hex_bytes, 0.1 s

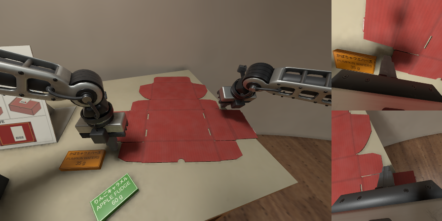R 245 353 432, -2 86 50, 100 0 4, 0. L -161 354 230, 0 100 0, 100 0 4, 0. Base. Head -10 42. Camera 378, 0 67 74, 100 0 0

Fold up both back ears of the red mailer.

81F8097FC80074E801FF59237F97E9800800800FF6800800800800800
